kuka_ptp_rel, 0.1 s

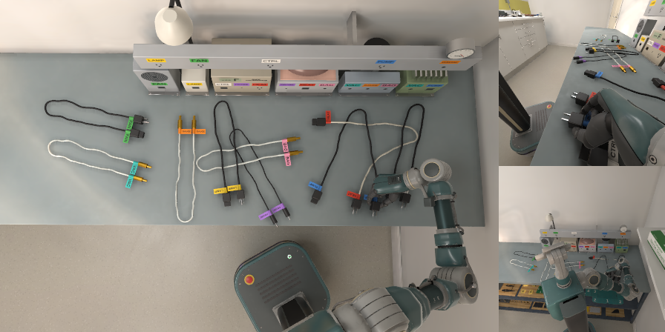R joints -32 47 35 87 101 -99 -62, 221 -418 857, -38 37 -85, 67 74 2, 11, tips 15 28 124, 15 63 125, 7 45 62, -10 42 56, -22 42 51. Torso joints 758. Base. Camera 386 -26 2125, 12 -7 -99, -49 -87 0

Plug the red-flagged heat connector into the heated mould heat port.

GRIP(11.9)
